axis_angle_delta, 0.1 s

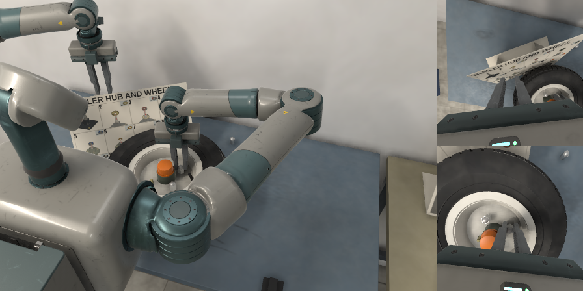R 462 -70 157, 0 0 -100, 26 -97 0, 18. L 560 220 323, 0 0 -100, 34 -94 0, 27. Base. Camera -279 -412 1086, 67 20 -72, 29 -96 1

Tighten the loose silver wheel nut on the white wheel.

right position: 0.1 -0.1 0.0; rotation: -0.01 0.01 -1.00 6.8; gripper: 0.0
left position: 0.0 0.0 0.0
base: 0.0 0.0 0.0
